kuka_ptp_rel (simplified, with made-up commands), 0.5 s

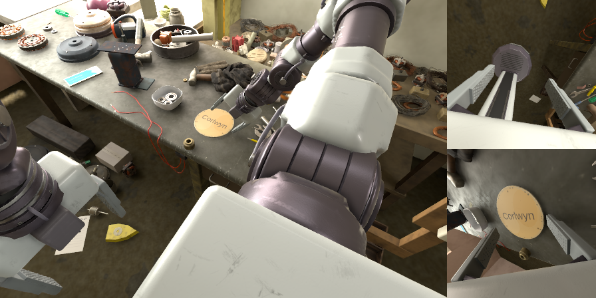R joints -2 107 -59 108 7 -7 12, 369 -581 49, 57 -5 -82, -82 6 -57, 96. L joints 127 -2 -88 122 -69 31 -140, 303 -62 288, 0 0 -100, 0 -100 0, 104. Torso joints 655. Camera 90 -70 625, 30 -54 -79, -87 -49 0

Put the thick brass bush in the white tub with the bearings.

R: PTP_REL {A1 0.02, A2 0.32, A3 0.33, A4 -0.15, A5 -0.72, A6 0.66, A7 0.39}
